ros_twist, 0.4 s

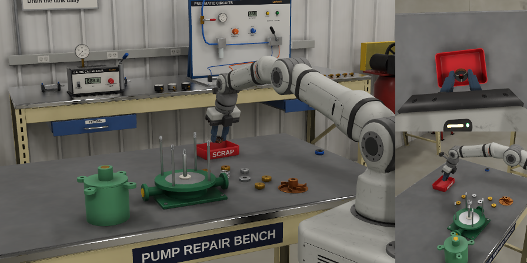R 870 -228 68, 37 -11 -92, -26 -97 1, 31. Camera -557 1069 544, 74 -63 -23, -65 -76 -2

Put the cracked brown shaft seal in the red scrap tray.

twist: {linear: {x: 0.001, y: -0.001, z: -0.061}, angular: {x: 0.00, y: 0.00, z: 0.00}}
gripper: {position: 0.020}
